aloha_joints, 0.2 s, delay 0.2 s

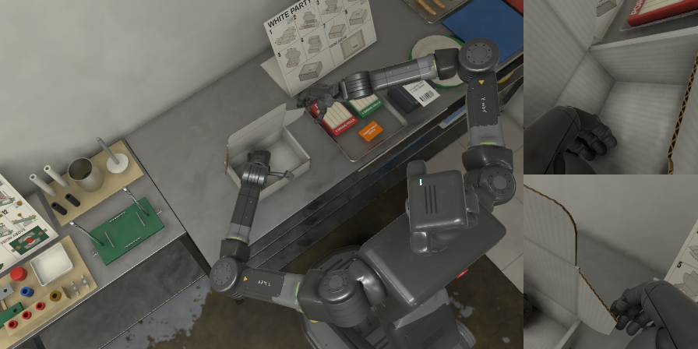R joints 106 41 -116 103 69 -38 75, 529 -96 1000, -4 34 -94, 99 13 0, 53, tips 16 13 124, 20 82 126, 4 80 125, -12 80 121, -27 83 109. L joints 51 35 -64 92 52 -54 11, 515 95 838, 0 0 -100, -76 65 -1, 54, tips 15 -12 125, 21 -81 126, 4 -80 125, -12 -81 122, -28 -83 109. Torso joints 327. Base. Camera -42 423 2261, 36 -20 -91, -58 -81 -5
[0.897, 0.604, -1.125, 1.601, 0.902, -0.949, 0.194, 0.56, 0.015, -0.012, 0.125, 0.021, -0.081, 0.126, 0.004, -0.080, 0.125, -0.012, -0.081, 0.122, -0.028, -0.083, 0.109, 1.855, 0.713, -2.024, 1.799, 1.206, -0.656, 1.314, 0.55, 0.016, 0.013, 0.124, 0.020, 0.082, 0.126, 0.004, 0.080, 0.125, -0.012, 0.080, 0.121, -0.027, 0.083, 0.109, 0.327, 0.000, 0.000, 0.000]

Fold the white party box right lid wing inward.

[0.878, 0.603, -1.133, 1.586, 0.892, -0.927, 0.190, 0.41, 0.016, -0.023, 0.124, 0.021, -0.079, 0.125, 0.004, -0.081, 0.126, -0.012, -0.080, 0.121, -0.027, -0.082, 0.110, 1.820, 0.638, -1.971, 1.904, 1.049, -0.761, 1.545, 0.54, 0.015, 0.013, 0.124, 0.022, 0.079, 0.125, 0.004, 0.080, 0.125, -0.012, 0.081, 0.121, -0.027, 0.083, 0.109, 0.327, 0.000, 0.000, 0.001]
